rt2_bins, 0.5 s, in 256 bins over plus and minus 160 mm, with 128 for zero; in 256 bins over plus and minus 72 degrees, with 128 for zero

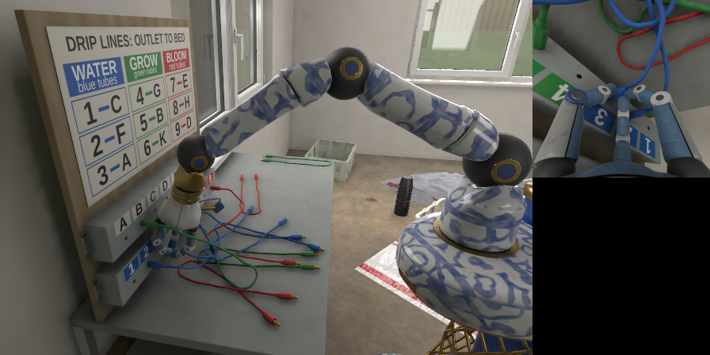R 706 -139 67, 30 -13 -95, 12 99 -9, 7, tips 0 -16 146, 8 8 144, -3 6 142. Base. Camera 609 530 529, -16 -90 -40, -98 18 0

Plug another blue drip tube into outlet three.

0 132 127 128 125 120 129 238 128 128 128 128 128 128 128 128 128 128 128 128
